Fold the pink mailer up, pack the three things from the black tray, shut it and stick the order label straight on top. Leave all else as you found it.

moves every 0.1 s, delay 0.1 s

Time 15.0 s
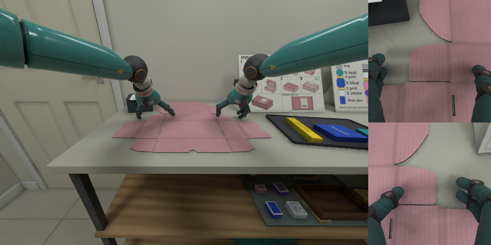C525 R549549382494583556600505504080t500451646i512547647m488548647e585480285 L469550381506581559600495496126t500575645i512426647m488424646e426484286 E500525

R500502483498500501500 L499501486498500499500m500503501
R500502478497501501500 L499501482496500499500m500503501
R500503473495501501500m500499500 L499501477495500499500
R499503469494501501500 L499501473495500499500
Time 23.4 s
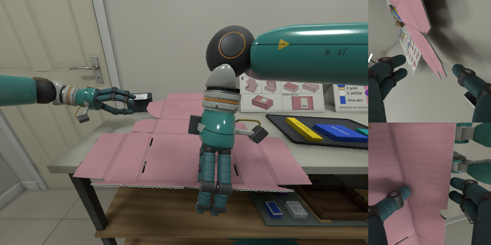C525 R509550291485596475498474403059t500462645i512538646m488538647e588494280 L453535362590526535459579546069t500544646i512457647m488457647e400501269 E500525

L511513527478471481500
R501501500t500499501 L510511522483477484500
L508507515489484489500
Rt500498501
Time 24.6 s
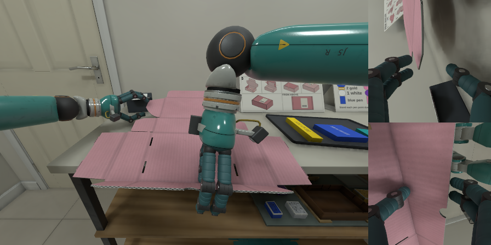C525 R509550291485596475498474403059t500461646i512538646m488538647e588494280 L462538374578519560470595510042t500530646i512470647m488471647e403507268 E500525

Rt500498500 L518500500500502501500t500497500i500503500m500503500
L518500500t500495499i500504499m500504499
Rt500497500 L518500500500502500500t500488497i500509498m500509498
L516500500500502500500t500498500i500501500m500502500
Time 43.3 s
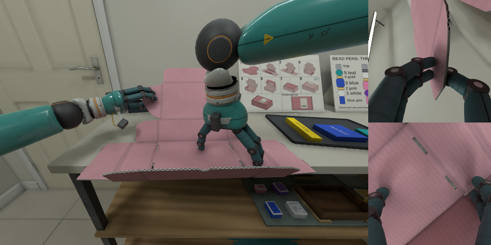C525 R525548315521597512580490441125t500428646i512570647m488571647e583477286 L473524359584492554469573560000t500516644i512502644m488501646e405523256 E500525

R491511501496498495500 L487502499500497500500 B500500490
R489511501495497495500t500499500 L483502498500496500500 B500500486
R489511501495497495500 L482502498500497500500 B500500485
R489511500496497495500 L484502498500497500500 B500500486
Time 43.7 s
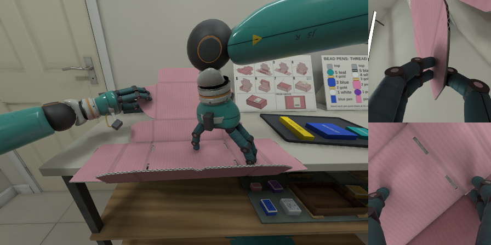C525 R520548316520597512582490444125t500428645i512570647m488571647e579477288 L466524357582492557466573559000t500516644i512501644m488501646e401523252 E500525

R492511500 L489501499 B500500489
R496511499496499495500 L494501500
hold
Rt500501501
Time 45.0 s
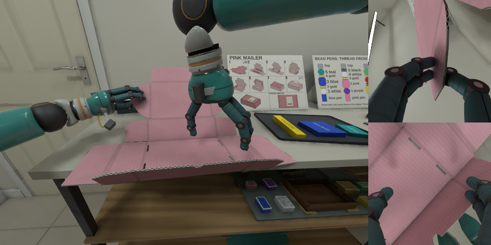C525 R518532313521598503576486436109t500435646i512562647m488562647e577470288 L464523357581491558465573559000t500516644i512501644m488501646e400523251 E500525

R484488475493533509500t500501500i500498500 L500502500
R481497474495536508500t500507502i500493501m500494501
R480506477498535506500t500501500i500498500m500498500
R482522483503528505500i500501500m500501500
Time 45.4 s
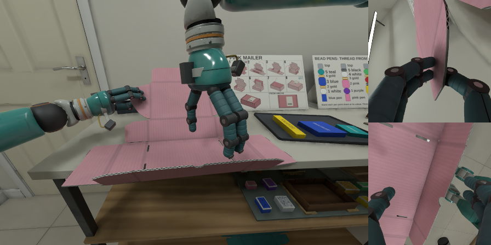C525 R509531301505599489532488406101t500439647i512558647m488558647e578473288 L464524357581491558465573559000t500516644i512501644m488501646e400523251 E500525

R486535488509520504500
R488538491511515503500
R490534493510512503500
R494525498505507502500
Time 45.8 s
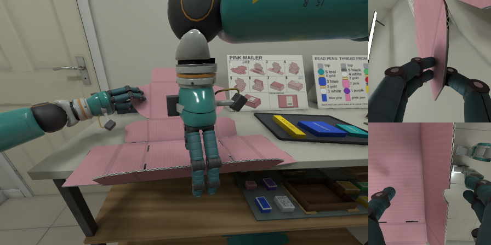C525 R504544299500600502512502401105t500438646i512560647m488561647e578482287 L464524357581492558465573559000t500516644i512501644m488501646e400523251 E500525

R498516504i500501500
R500513505500500500500 Li500514492
R500514502
R501514499500498500500
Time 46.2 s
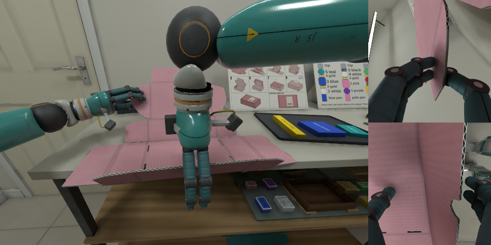C525 R503551300499600504510504401106t500437645i512561647m488561647e577485286 L464524357581492558465573559000t500516644i512502644m488501646e400523251 E500525

R503514499500497500500
hold
R502512500497498499500t500502501
Rt500503501
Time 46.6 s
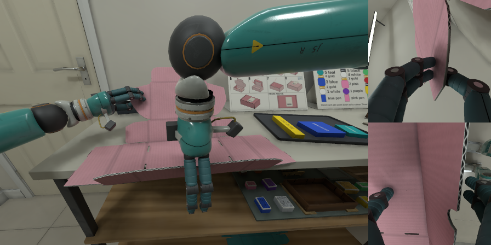C525 R504552300498600508513509401108t500436645i512561647m488561647e578486286 L464524357581491558465573559000t500516644i512502644m488501646e400523251 E500525

Rt500503501
hold
Rt500504502 Le505506498
Le512511496
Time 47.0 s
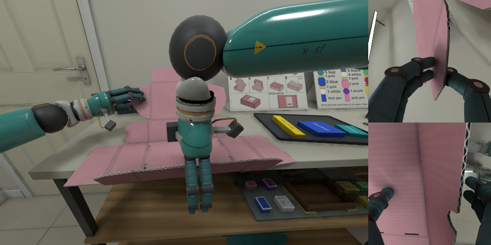C525 R504552300498600509512509401108t500436644i512561647m488561647e579486286 L464524357581491558465573559000t500516644i512502644m488501646e401524251 E500525

Le515513496
Rt500505502 Le517513496
Le518513497
Le520513497
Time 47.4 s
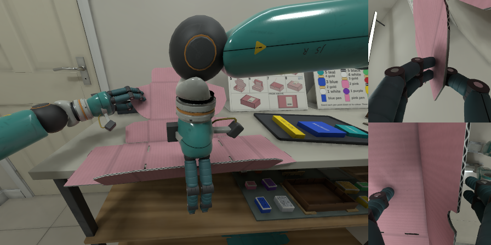C525 R504552300498600509512509401107t500437645i512561647m488561647e578486286 L464524357581491558466573559000t500516644i512502644m488501646e408530249 E500525

Rt500505502 Le518511498
Rt500506502
hold
hold
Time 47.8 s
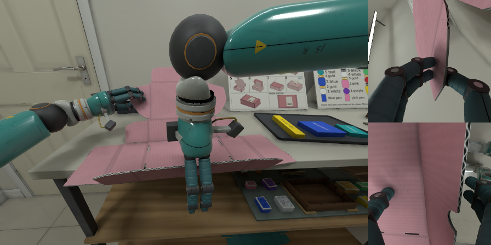C525 R504551300498600509512509401106t500437646i512561647m488561647e579486286 L464524357581491558465573559000t500516644i512502644m488501646e413532249 E500525

L500501501
hold
Rt500507503
hold
Rt500505503i500502500m500502500 Lt500486494i500510495m500508496
R503511500493495498500t500504502 Lt500497499i500502499m500502499
R506511500493490498500 L499502500t500501500i500499500m500499500
R509511501493485498500t500503501 L498502500t500502500i500497500m500497500
R511511503493480498500 L496502498t500503500i500497500m500496500
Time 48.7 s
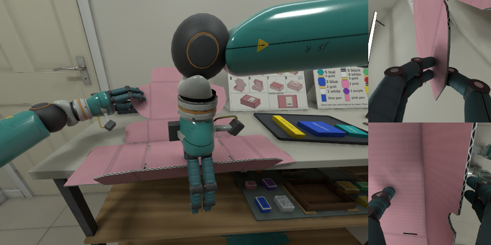C525 R505551301498600509521509403109t500437646i512563647m488562647e581485286 L464524357581492558465573559001t500518645i512500645m488500646e412532249 E500525

R513511504493476497500 L491501495t500505500i500493500m500493500
R513511505493474497500t500503501 L485501492t500514500i500478502m500479501
R512511506494474497500 L479502487t500521500i500471502m500473501
R511511506494474496500t500504501 L477502485501502502500t500526500i500467502m500469501
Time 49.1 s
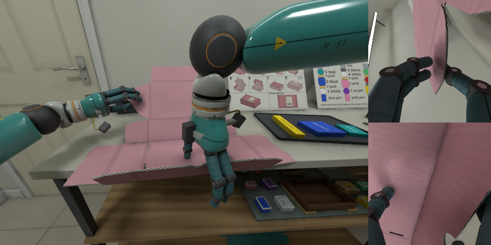C525 R511551304495600508556510418110t500436646i512563647m488562647e586482284 L458524352581492558465573559030t500530645i512483646m488483647e409533244 E500525

R510511506494474496500 L483501485505508508500t500527500i500467500m500469500
R508511505494478496500t500505501 L489499486510514515500t500527500i500468500m500468500
R505511502494487496500t500505501 L491498483514519522500t500521500i500474499m500472499
R502511498495494496500t500506501 L490497480516523526500i500483499
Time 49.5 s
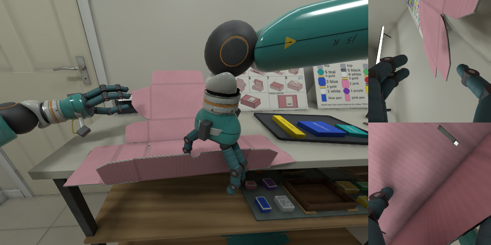C525 R514551307494600507576509435111t500434645i512563647m488562647e588481284 L453524346589500546464561571092t500559646i512449647m488451648e400527246 E500525

L488497478517524527500t500504499
Rt500507501i500500499 L489497478517524527500t500498500
L489497477517524527500
Rt500508502 L489499478516524527500e487474513
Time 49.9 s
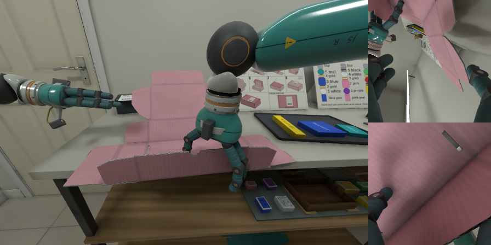C525 R514551307494600506577509437111t500434645i512563647m488562647e589481284 L448523335594530516475526593110t500565646i512438646m488438646e391514252 E500525

L488505480515523527500
L489510484514522526500
Rt500509503 L489515490512522526500
Ri500500501 L490520497511522526500
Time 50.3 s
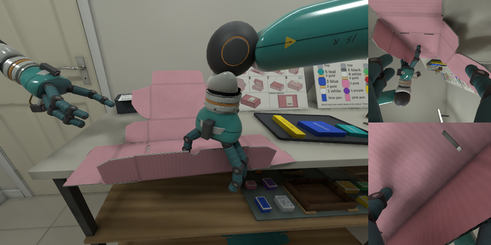C525 R514551307494600506577509437111t500434644i512563646m488562647e589481284 L443527326577564497505499600110t500564646i512438646m488438646e388504257 E500525

Rt500510503 L493522506509521526500
L496521514508520525500
L499519519506519525500
Rt500510503 L501517520505517524500
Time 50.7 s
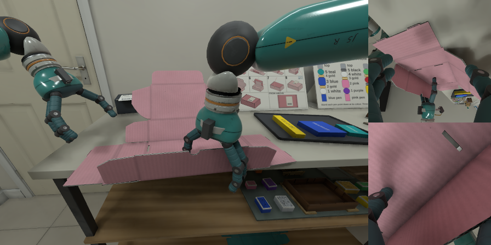C525 R514551307494600506577509437111t500435645i512563647m488562647e589481284 L439536329545588487537494593110t500564646i512438646m488438646e394496268 E500525

L501514518503513520500
L501511514502509514500
Rt500511502 L500506508501504507500
hold
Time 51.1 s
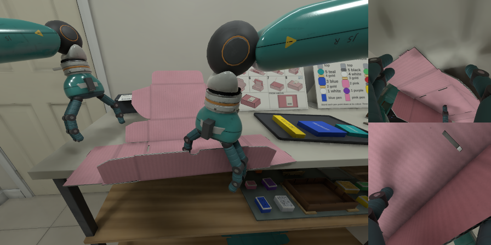C525 R514551307493600507577509437111t500435646i512563647m488562647e589481284 L439542336518597485553503584110t500564646i512438646m488438646e402492275 E500525

hold
L500500500500500500500
R501511496t500509503i500502500m500503500 L507502501t500501499i500498500m500498500
R501511496495497495500t500508503 L525507505
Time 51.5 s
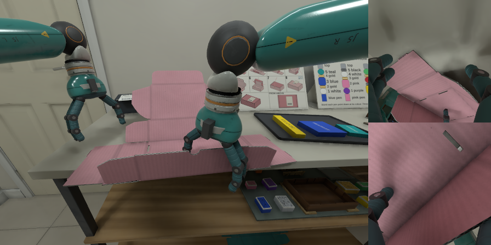C525 R514551307493600507577509437111t500435645i512564647m488563647e589481284 L440542336518597486554503584110t500564646i512437646m488437646e403492276 E500525

R502511497495495495500 L537509503t500501500
R502512497495495496500t500508502i500501500 L527507490
R502512497495495496500t500508502 L513504476e490515488
R502511497495495495500 L504506468
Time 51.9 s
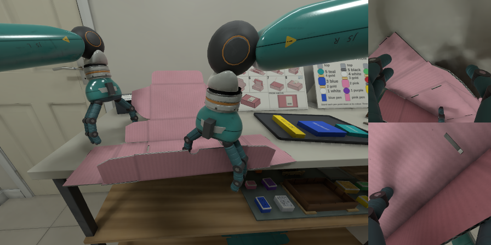C525 R514551307493600506579510439114t500435646i512566647m488566647e589481283 L451544333517597485554503584113t500565645i512436646m488436646e405496275 E500525

R502511497495495495500 L505505467
R502511497495495495500 L508499473499500500500e485502490
R501511497496495495500t500507502 L513491482e491492498
R501511497i500499500 L518489489
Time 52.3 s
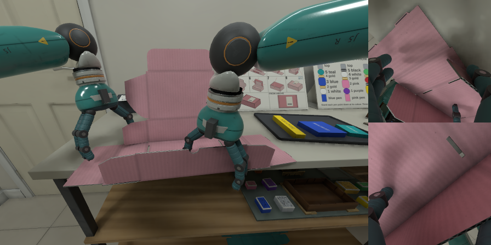C525 R515551308493600506581509443114t500435646i512566647m488566647e589480283 L454545321517598486553503585113t500566646i512436646m488436646e399498271 E500525

R501511496495497495500 L522491493
L525495497
L522498501
L512500502
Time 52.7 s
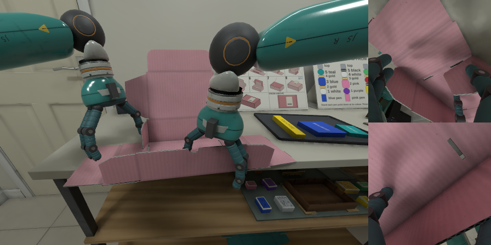C525 R515551308493600506582509444114t500434646i512565647m488566647e589480283 L464541318517597486553503585112t500564646i512436646m488436646e404498274 E500525

Rt500507502 L498501498t500502499
L478503488
L464504477
Rt500506501 L464500466t500501500
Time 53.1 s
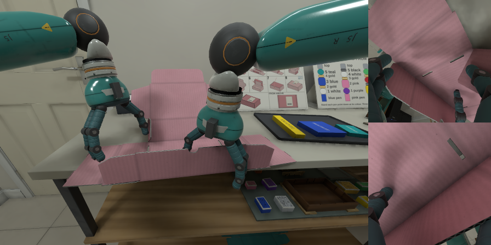C525 R515551308493600506582509444114t500434646i512565647m488566647e589480283 L457542313517597486553503585113t500566645i512436646m488436646e396498268 E500525

L471494459
L476492457
L480492455t500499500
L489492453
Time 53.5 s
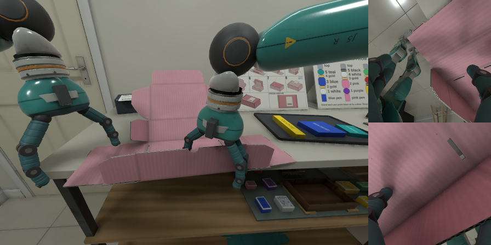C525 R515551308493600506582509444114t500434645i512565647m488566647e589480284 L446539294517598486553502585114t500566645i512436646m488436646e381496254 E500525

L499495453
Rt500506502 L509502460
L518509472e504514497
R500511496 L527517489
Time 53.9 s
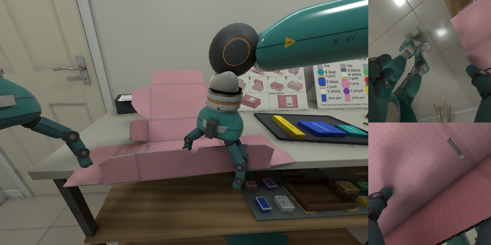C525 R515551308493600506582509444114t500434645i512565647m488566647e589480284 L448538278517598486553502585113t500565645i512436646m488436646e377498248 E500525

L528520507
L516513527
L505507538
L505502536
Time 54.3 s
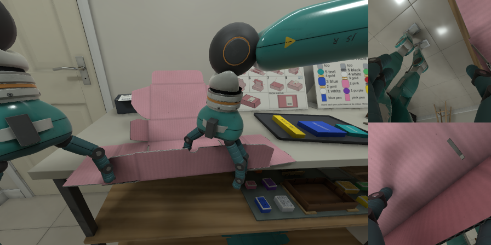C525 R515551308493600506582509444114t500434645i512565647m488566647e589480284 L457545285517597485553503584112t500565645i512436646m488436646e385503255 E500525

Rt500507503 L511501529t500501500
L518500523
L524500517
L527500509t500503499
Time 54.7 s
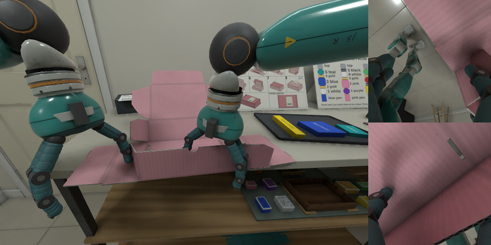C525 R515551308493600506582509444114t500434646i512565647m488566647e589480284 L464545295517597485553503585111t500564646i512436646m488436646e394503264 E500525

L528500501t500504499
L526501492e515502510
L522501488t500503500e508496508
L512501491e503495505
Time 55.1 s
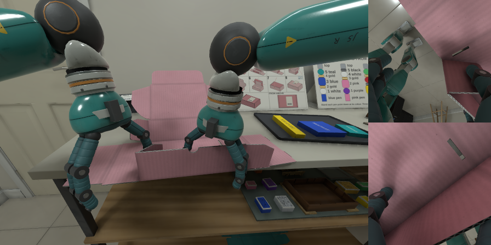C525 R515551308493600506582509444114t500434646i512565647m488566647e589480284 L474545293517597486553503585114t500566645i512436646m488436646e400504269 E500525

L501498497
Rt500506502 L490493498
Rt500506501 L481486497498501497500t500499500
L473480496494502488500t500498500
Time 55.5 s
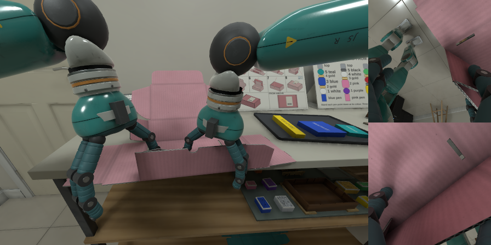C525 R515551308493600506582509444114t500434646i512565647m488566647e589480283 L474542291518597485553503585116t500569645i512436646m488436646e396501267 E500525

L466480498491502478500t500497500
R500511496 L460485503490501469500
L457492508491499464500
L456498511495494462500
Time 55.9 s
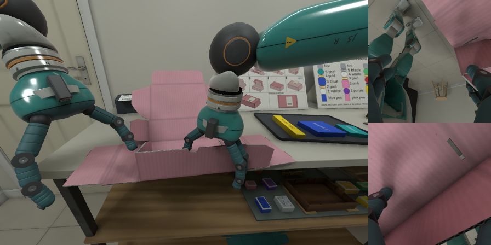C525 R515551308493600506582509444115t500433645i512565647m488566647e589480284 L460534291550582473554494584113t500566645i512436646m488436646e380502249 E500525

L456502512498489463500e485525450
L456504511501484465500
L458505511504480468500
L458505510506475473500
